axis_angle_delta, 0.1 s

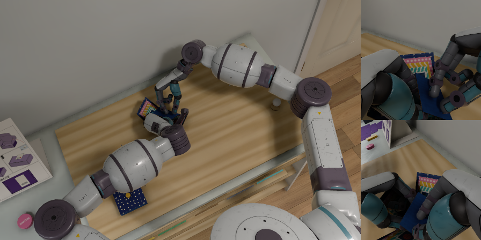R 795 -6 67, -64 27 -72, 56 80 -20, 2, tips 21 42 153, 24 75 155, 9 54 93. L 778 31 38, 37 -37 -85, -70 -71 1, 2, tips 21 -41 153, 24 -74 154, 9 -54 92. Base. Camera 124 154 1342, 43 -12 -90, -44 -89 -9

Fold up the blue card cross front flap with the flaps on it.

right position: 0.4 -0.2 0.1; rotation: -0.76 -0.65 0.00 1.1; gripper: 0.8; thumb: 0.0 0.0 -0.1; index: -0.2 1.1 0.2; middle: 0.0 0.0 0.0
left position: 0.1 0.0 -1.0; rotation: 0.97 0.26 0.04 1.2; gripper: 0.6; thumb: -1.0 0.4 0.1; index: 0.0 0.0 0.1; middle: 0.0 0.0 0.0
base: 0.0 0.0 0.0
